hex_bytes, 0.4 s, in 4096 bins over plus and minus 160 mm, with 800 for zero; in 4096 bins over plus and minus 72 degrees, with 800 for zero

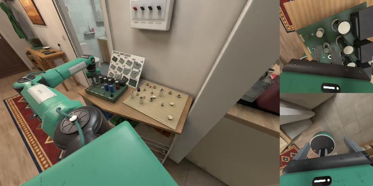R 508 315 73, 0 100 0, 62 0 -79, 110. L -387 468 698, 0 100 0, 82 0 57, 29. Base. Head 52 40. Camera 565, 0 64 76, 100 0 0

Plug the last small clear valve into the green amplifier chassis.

8008008008008008000007C482E4CC800800800BC1800800800800800
